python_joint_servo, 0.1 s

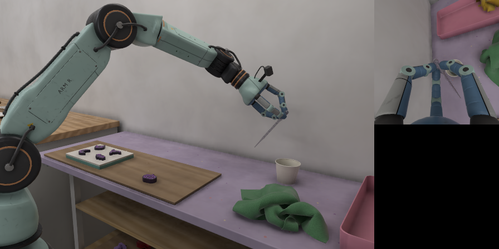R joints 14 24 74 -54 48 -125, 612 -316 202, 32 -73 -60, -65 30 -70, 5, tips 0 -9 144, 14 7 146, -6 2 144. Torso joints 149. Camera -215 -677 357, 72 65 -22, 67 -74 1
arm.servo_j([0.250, 0.415, 1.296, -0.944, 0.841, -2.189])
arm.gripper.move(0.005)
arm.move_thumb(0.000, -0.009, 0.144)
arm.move_index(0.014, 0.007, 0.146)
arm.move_middle(-0.006, 0.002, 0.144)
torso.move(0.149)

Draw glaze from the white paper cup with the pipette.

arm.servo_j([0.314, 0.453, 1.262, -0.999, 0.777, -2.192])
arm.gripper.move(0.000)
arm.move_thumb(0.000, -0.003, 0.141)
arm.move_index(-0.002, -0.001, 0.138)
arm.move_middle(0.005, -0.003, 0.137)
